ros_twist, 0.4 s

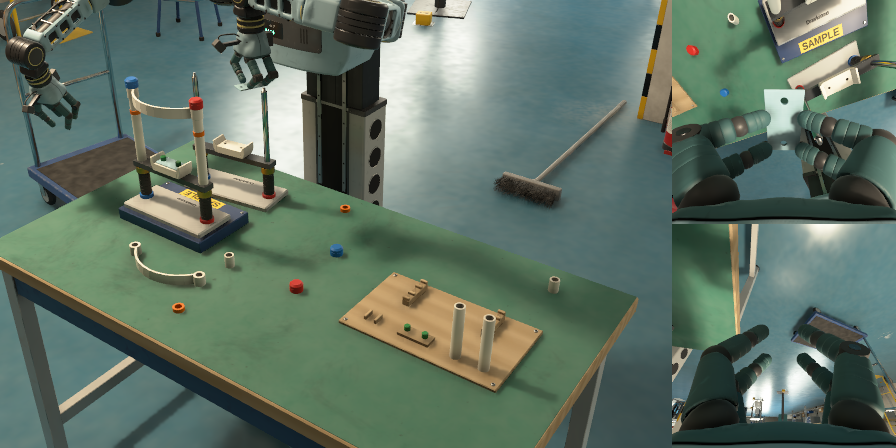R 433 -495 908, -37 -11 -92, 29 -96 -1, 29, tips 18 -23 131, 19 23 131, -19 23 131, -19 -22 131. L 293 40 1074, 1 1 -100, -38 -92 -2, 22, tips 19 19 108, 19 -19 108, -19 -19 108, -19 19 108. Base. Camera 1589 1210 1787, -69 -50 -52, -59 81 0

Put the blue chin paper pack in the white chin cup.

right_twist: {linear: {x: 0.000, y: -0.001, z: 0.000}, angular: {x: 0.00, y: 0.00, z: 0.00}}
right_gripper: {position: 0.030}
right_thumb: {thumb_x: 0.000, thumb_y: 0.000, thumb_z: 0.000}
right_index: {index_x: 0.000, index_y: 0.000, index_z: 0.000}
right_middle: {middle_x: 0.000, middle_y: 0.000, middle_z: 0.000}
right_ring: {ring_x: 0.000, ring_y: 0.000, ring_z: 0.000}
left_twist: {linear: {x: -0.072, y: -0.168, z: -0.154}, angular: {x: 0.00, y: -0.02, z: -1.30}}
left_gripper: {position: 0.007}
left_thumb: {thumb_x: 0.000, thumb_y: 0.000, thumb_z: 0.000}
left_index: {index_x: 0.000, index_y: 0.000, index_z: 0.000}
left_middle: {middle_x: 0.000, middle_y: 0.000, middle_z: 0.000}
left_ring: {ring_x: 0.000, ring_y: 0.000, ring_z: 0.000}
cmd_vel: {linear: {x: 0.000, y: 0.000}, angular: {z: 0.000}}
